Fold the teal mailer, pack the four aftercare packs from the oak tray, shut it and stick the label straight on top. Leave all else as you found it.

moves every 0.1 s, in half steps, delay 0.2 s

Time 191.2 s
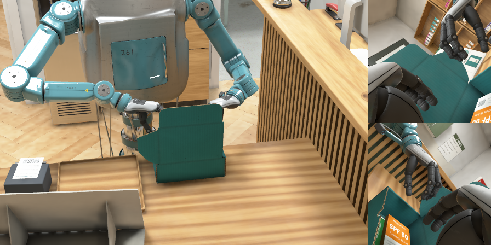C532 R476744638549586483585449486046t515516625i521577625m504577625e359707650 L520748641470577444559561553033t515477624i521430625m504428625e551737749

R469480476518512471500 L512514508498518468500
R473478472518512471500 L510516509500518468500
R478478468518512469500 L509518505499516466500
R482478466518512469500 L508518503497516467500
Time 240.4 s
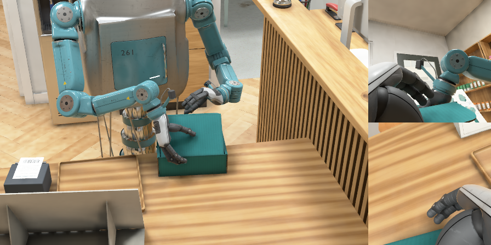C532 R500753624580560510467557424081t516498624i521594625m504594626e405733662 L500740664421540454505579561042t515472624i521414626m504416625e532740769

hold
Lt500498500
Rt496502500
hold
Lt500498500
hold
Rt496503500
Lt500499500
Rt496503501
Rt496503501
hold
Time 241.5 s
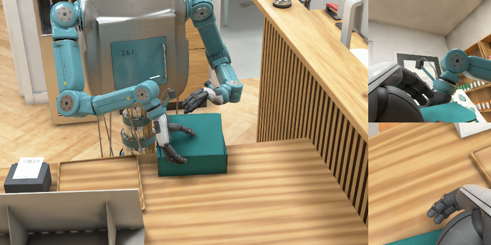C532 R500753624580560510467557424080t515499624i521594625m504594626e405733662 L500740664421540454505579561039t516469624i521414626m504416625e532740769

Rt496503500 Lt499499500
hold
Lt500500499i500502500m500501500
Lt501488496i500511500m500506500
Lt500500501i500503500m500504501
Li500505499m500505500
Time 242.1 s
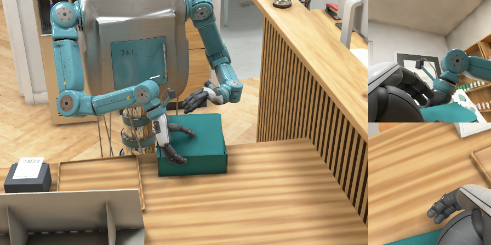C532 R500753624580560510467557424079t515500625i521594625m504594626e405733662 L500740664421540454505579561033t515465623i521418626m504417625e532740769

Lt499505502i500505500m500505500
Lt500499501i500505500m500506500
Rt497502499 Lt500497500i500504500m500505500
Lt500496500i500505500m500505500
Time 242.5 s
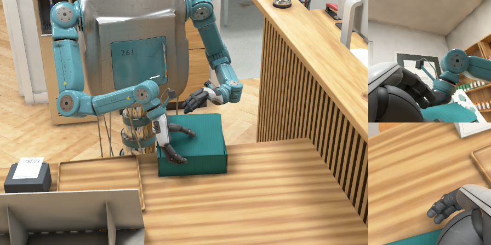C532 R500753624580560510467557424079t515500625i521594625m504594626e405733662 L500740664421540454505579561027t515466625i521425625m504424625e532740769

Lt500495500i500505500m500505500
Li500505500m500505500
Lt500496500i500505500m500505500
Lt500495500i500505500m500505500
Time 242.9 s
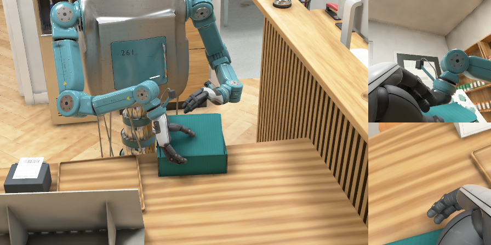C532 R500753624580560510467557424078t515500624i521594625m504594626e405733662 L500740664421540454505579561016t515461625i521430625m504430625e532740769

Rt498501501 Li500505500m500505500
Li500505500m500505500
Li500505500m500505500
Rt498500500 Li500505500m500505500
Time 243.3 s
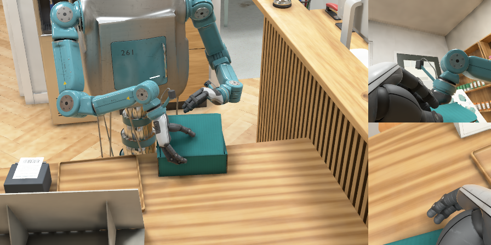C532 R500753624579560510467557424078t515500625i521594625m504594626e405733662 L500740664421540454505579561006t515457625i521436625m504436626e532740769

L499500498i500505500m500506500
L496496495i500505500m500506500
R503500501498498501500 L494496490500498500500i500506500m500506500
L496506491i500506500m500506500
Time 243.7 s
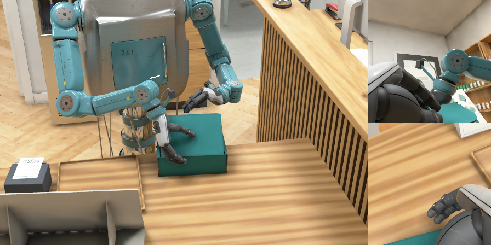C532 R500753624580560510467557424078t515500625i521594625m504594626e405733662 L500740663421540454505579561000t515457625i521442626m504443626e532740769

L499518492i500506500
R500500500 L501522491t501487495i499509497m500504498
R500500500500500500500t499499499 L502522488t502483493i499511495m500505497
L500524485t501491496i500506497m500503498
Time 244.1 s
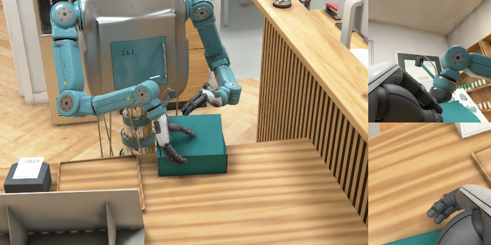C532 R500753625579560511468556424078t514500625i521594625m504594626e405733662 L499743661422540453505580560000t515457625i521447626m504448626e531741767

Rt501499500 L501526482t501495498i500505498m500502499
L502526480t501498499i500503499m500501500
R500502500497498499500t502500500 L502522478t501498499i500502499
R500502500496496500500t501500500 L501518482
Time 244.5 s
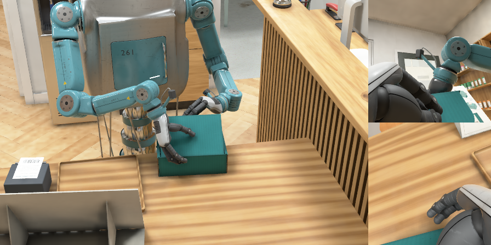C532 R500753625579560511468556424079t514499624i521594625m504594626e405733662 L500748658421540453505580560000t514456624i521447626m504449625e530743763

R501504502496496500500 L500514489
L500508496
R501502502498500501500t497499500
hold
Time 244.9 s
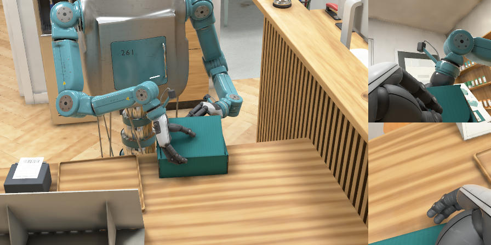C532 R500754625579560511470554422078t517500624i521594625m504594626e404734662 L500751656422540453505580560000t515457624i522447625m504450625e529744760

Rt496498500
R501502502498498501500
R501504502496494500500 L499504503501498502500
R502506504494492500500t495498499 L499508509
R502506506492492501500 L500508511500498500500
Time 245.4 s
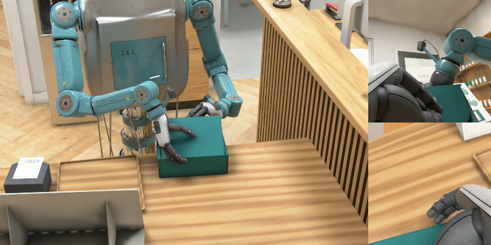C532 R500754625579560511470553421078t517500625i521594625m504594626e403734662 L500751656422540453504580560000t515457624i522447625m504450625e528744760

R502508506490494502500t494497499 L499506509
R500510506489494500500t493497499 L499504507
R500510506489494500500t493497499 L500502506
R500510506490494502500t492497499 L500502506
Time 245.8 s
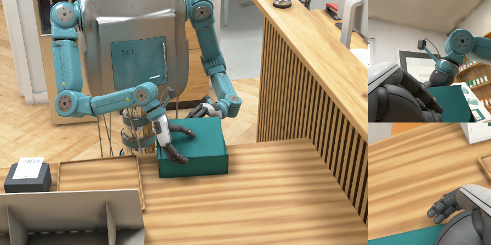C532 R501754625579561511474549417078t518500624i521594625m504594626e402734662 L499753658422540452503580561000t515457624i522447625m504451625e527744762

R500510506493494503500 L500500511499500503500t501496499i499503499
R500508504494496502500t491497499 L498496522
Rt491495499i500503500m500503500 L499492535500500500500e503486533
R498504501t493494499i500505500m500506500 L511486543
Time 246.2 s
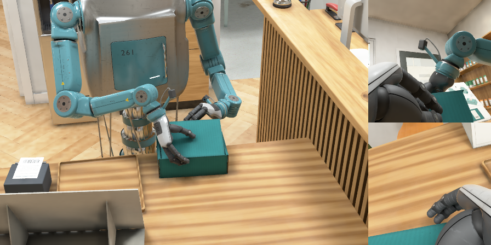C532 R501756626578562510477544413080t516499624i521594625m504594626e401734663 L500753660422539451502580560000t515457624i521447625m504450625e526743765

R498508501t494494499i500505500 L527480541t500497499i500503499
R498508501t496496499 L544480529
R498508501496500502500 L552482518
R499512503493498503500t498500500 L557484507
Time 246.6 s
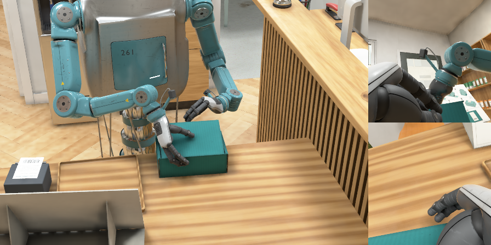C532 R501757626578562510477543413093t512491623i521599625m504599626e401735663 L503750668422540451503580560000t515456624i521447626m504449625e529739772

R500516504489496505500t498502500 L558484505
R500520504487496505500t498503501 L558484505
R500522504489496505500t499504501 L552488505
R501522502493498503500t499504501 L531494502
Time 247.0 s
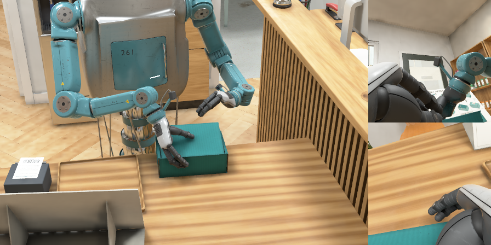C532 R501759627576564508478538410094t513490623i521600625m504599626e401735664 L516746670422540452503580560000t515457624i521447625m504449625e535737772

R500522500t499504501
R499520498t500505501
R499518498
Rt500506501
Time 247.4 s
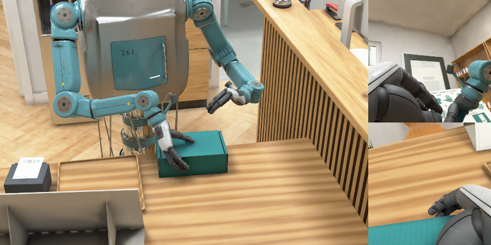C532 R501763627575565507478535409093t513491624i521600625m504599626e400736666 L521745671422539452503580560000t515457624i521447625m504449625e537737772

R497502497t499507501e498496494
R491480493t498508501e492492486
R481458486t498508501e488488481
R479442485t499503501e487486479
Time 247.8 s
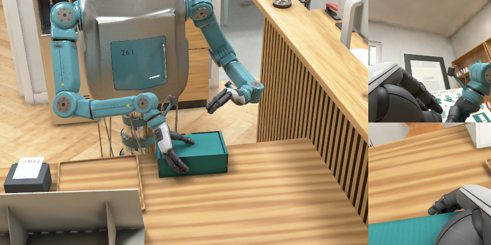C532 R500763627575565507479535409092t516492624i521600625m504599626e399736664 L521745671422539452503580560000t515457624i521447625m504449625e536737771

R480446489t501498500e488486481 L500498500
R490468496t501497500
R497488497
Rt501498500
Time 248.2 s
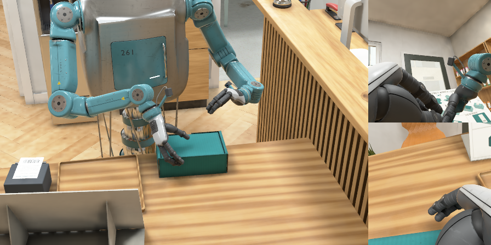C532 R496753625575565506478534409088t514496625i521600625m504599626e397733661 L521745670422539452503580560000t515457624i521447625m504449625e537737771

R500500500
R496492502t500503500i500496500m500497500
R482460499t500509500i500490500m500492500
R468426496t500510500i500488500m500489500
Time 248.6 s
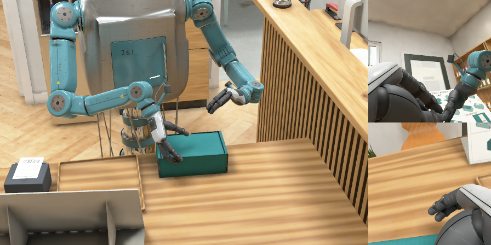C532 R496752625575566506478534409090t515494625i521599625m504599626e397733661 L521745670422539452503580560000t515457624i521447625m504449625e537737771

R459414495t500510500i500488500m500489500e480474472
R455416495t500510500i500488500m500488500e476472469
R450416494t500510500i500488500m500488500e475472471
R453426495t500509500i500488500m500488500e479474474
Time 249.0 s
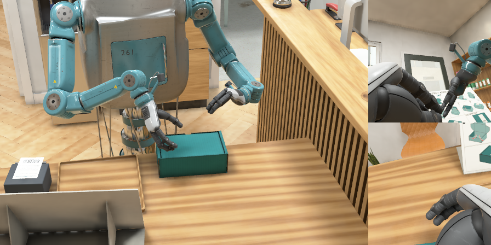C532 R489737624575566506478534409065t515506625i521585625m504587626e392728655 L521745670422539452503580560000t515457624i521447625m504449625e537737771

R471454497t500509500i500488500m500487500
Rt500509500i500495500m500494500
Rt500510500i500496500m500494500
Rt500503499i500496499m500497499
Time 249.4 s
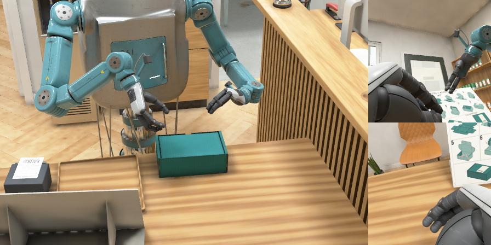C532 R481725623575566506478534409038t515517625i521570625m504572626e389725652 L521745670422539452503580560000t515457624i521447625m504449625e537737771

Rt500501500i500499500m500499500
Rt500503499i500499500m500499499 B498501500
Rt501512498i500495499m500496499 B489502500
Rt500503500i501500500m500499500 B474505500
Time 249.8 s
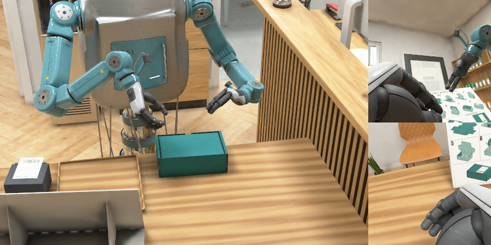C532 R481725623575566506478534409030t515523625i521567625m504568625e389725652 L521745670422539452503580560000t515457624i521447625m504449625e537737772

Rt500505499i500497499m500498500 B463506500
Rt499496501i500503501m500501501 B461506500
B471505500
L500502496 B487502500
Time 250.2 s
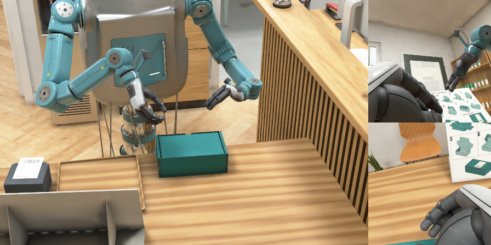C532 R480725636575566506478534408020t515530624i521565625m504566625e388725666 L520745683422539452503580560000t515457624i521447625m504449625e535737786

Rm500501500
hold
hold
hold
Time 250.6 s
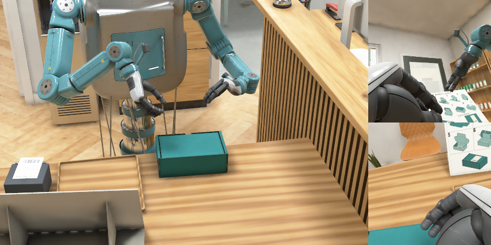C532 R479725641575566506478534409026t515526624i521567626m504567626e388725670 L519745688422540452503580560000t515457624i521447625m504449625e535737789

hold
hold
hold
hold
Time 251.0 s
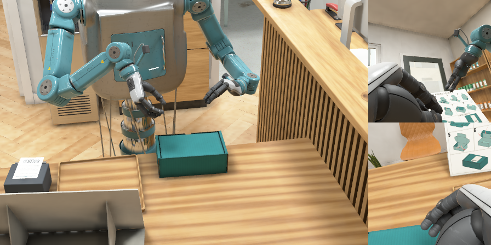C532 R479725640575566506478534409026t515526625i521567626m504567625e388725669 L519745688422539452503580560000t515457624i521447625m504449625e535737789

hold
R499504498499498498500
R497508497500496496500
R494514496501494493500e483516518
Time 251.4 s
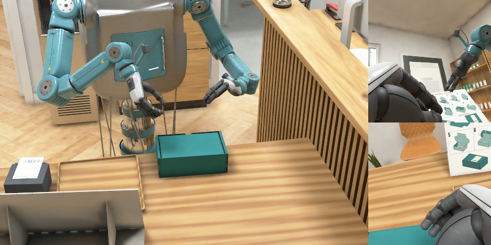C532 R479725641575565506478534408026t515526625i521567626m504567625e387725670 L519745688422539452503580560000t515457624i521447625m504449625e535737789

R491520495501492491500e478522526
R489526494497490488500e470526534
R481528490497490486500e461528542
R473532487493490483500e453528549
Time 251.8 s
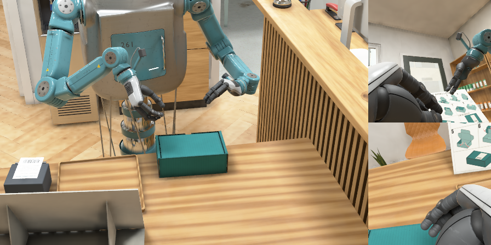C532 R478728640578561510485535408026t515526625i521567626m504567625e382729675 L519745688422539452503580560000t515457624i521447625m504449625e535737789

R466534486491492482500e448526558
R455538486486494482500e442524565
R442538485480494482500e436520571
R430538483474496485500e434514576
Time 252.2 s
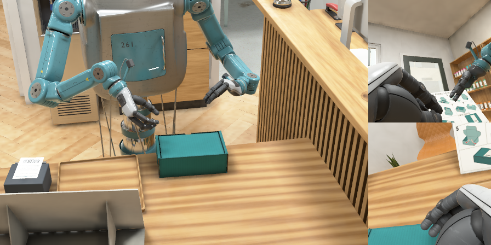C532 R472735637584552513495531405026t515526625i521567626m504567625e371735686 L519745688422539452503580560000t515457624i521447625m504449625e535737789

R418534484471500486500e433504579
R406530486466504490500e430496582
R397526490459506495500e430486582
R390520495454508499500e431474580
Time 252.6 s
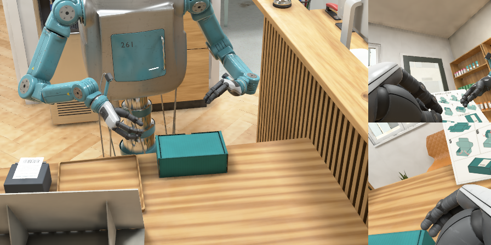C532 R456742633589545505500512401026t515526625i521567626m504567625e357736703 L519745688422539452503580560000t515457624i521447625m504449625e535737789

R386516501452508504500e431462575
R382514507450506514500e435452568
R381512510446506522500e435442557
R382506511445506529500e438434545
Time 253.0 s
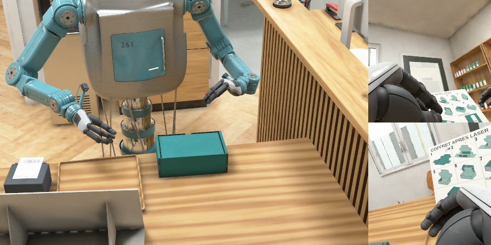C532 R432746632588545485495478403026t515526625i521567626m504567625e342728719 L519745688422539452503580560000t515457624i521447625m504449625e535737789

R389498513446506531500e444430531
R398488509446508533500e452430520
R407482505448510532500e460434512
R419476503452510530500e467438503
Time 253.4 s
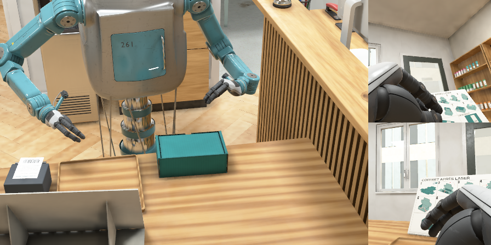C532 R407747634576552462500441419026t515526625i521567626m504567625e329713727 L519745688422539452503580560000t515457624i521447625m504449625e535737789

R431472500456508529500e474444493
R441472498460508525500e479450491
R450474499466510522500e484458492
R460476497469510519500e487466490
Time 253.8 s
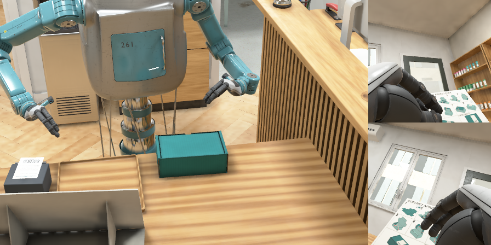C532 R389741634561551439512418444026t515526625i521567626m504568625e323700726 L519745688422539452503580560000t515457624i521447625m504449625e535737789

R471480497474508517500e491472489
R477486496481506512500e494480491
R484490498490504506500e497488493
R493494499494502502500
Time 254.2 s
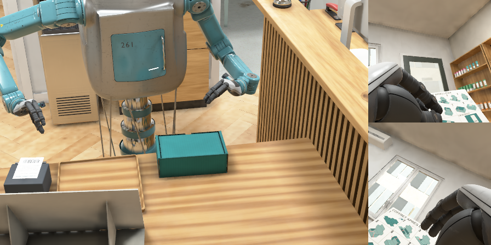C532 R381736633550544426521410461026t515526625i521567626m504567625e321694724 L519745688422539452503580560000t515457624i521447625m504449625e535737789

R500500500498500501500
hold
hold
R500500500
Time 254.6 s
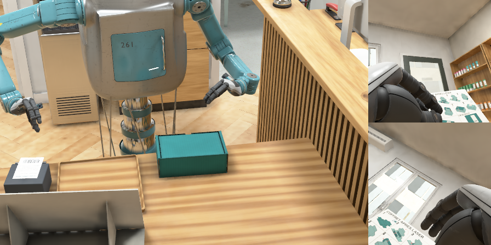C532 R379735633549542423523409465026t515526625i521567626m504567625e321693724 L519745688422539452503580560000t515457624i521447625m504449625e535737789

R494516502500496500500
R483548507500486500500
R476572510500480500500
R471580509500478500500
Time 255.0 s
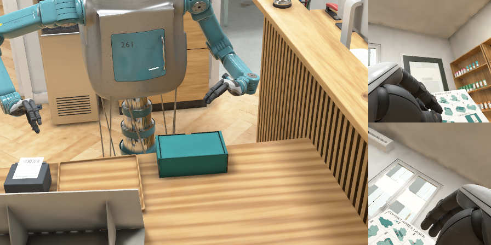C532 R378740634552542426524409466026t515526625i521567626m504568625e321694721 L519745688422539452503580560000t515457624i521447625m504449625e535737789

R476578503500476500500
R480574487503476501500
R487558479503480501500
R496530484
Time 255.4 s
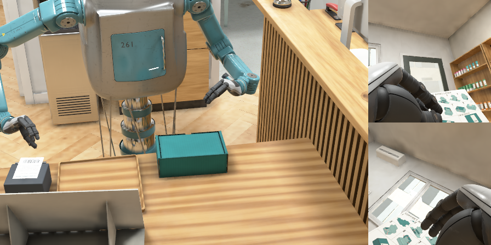C532 R373756634564542436530409471026t515526625i521567626m504568625e326706715 L519745688422540452503580560000t515457624i521447625m504449625e535737789

hold
hold
hold
hold
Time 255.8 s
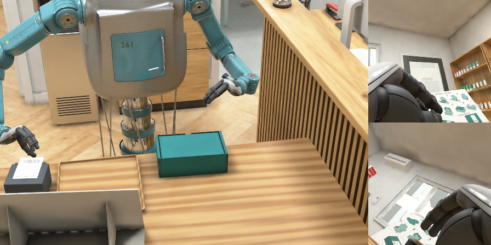C532 R373760632567542439531409471026t515526625i521567626m504568625e329710712 L519745688422539452503580560000t515457624i521447625m504449625e535737789

hold
R497498499
hold
R499500498
hold
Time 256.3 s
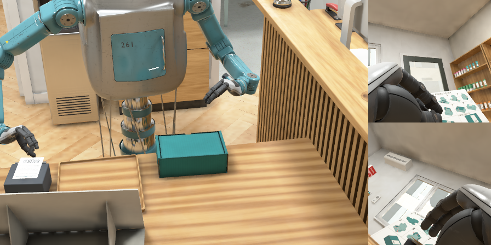C532 R372760632567542439531409471026t515526625i521567626m504568625e329710712 L519745688422539452503580560000t515457624i521447625m504449625e535737789

hold
R501500487
R500500474
R502500467
R502500467
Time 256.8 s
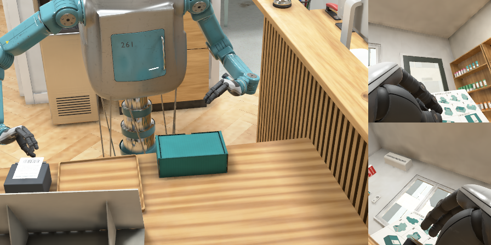C532 R373760630567542439531409471026t515526625i521567626m504568625e330711711 L519745688422539452503580560000t515457624i521447625m504449625e535737789

R500500468
R501500470
R501500480
hold
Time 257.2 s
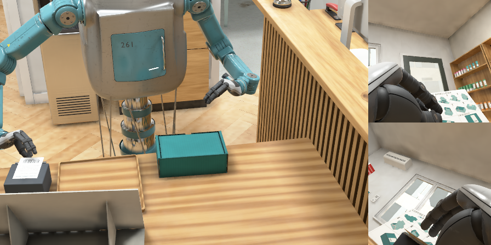C532 R373760623567542439531409471026t515526625i521567626m504568625e333714707 L519745688422539452503580560000t515457624i521447625m504449625e535737789

hold
Rt500504500i500497500m500497500
Rt500506500i500494500m500495500
Rm500495500
